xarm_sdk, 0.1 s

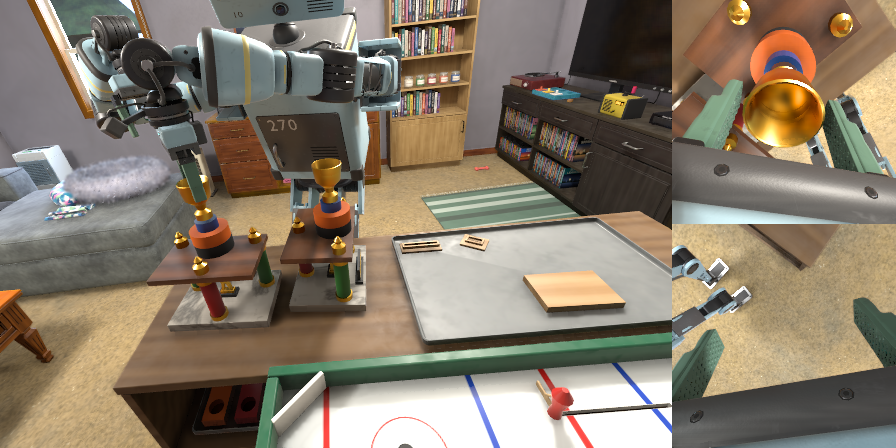R 361 -266 1140, 12 23 -97, 88 -47 0, 110. L 574 -42 1075, 0 0 -100, -69 -72 1, 68. Base. Camera 1039 363 1301, -82 -25 -52, -23 97 -10
right.set_servo_cartesian([361.4, -266.3, 1139.7, 179.8, -14.9, 62.1])
right.set_gripper_position(850)
left.set_servo_cartesian([574.4, -42.4, 1074.6, 179.7, 0.0, -43.9])
left.set_gripper_position(522)
base.move(0.0, 0.0, 0.0)

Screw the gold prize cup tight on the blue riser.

right.set_servo_cartesian([361.6, -266.2, 1139.9, 179.8, -14.9, 62.1])
left.set_servo_cartesian([574.4, -42.4, 1075.1, 179.6, 0.0, -40.7])
base.move(0.0, -0.1, 0.0)
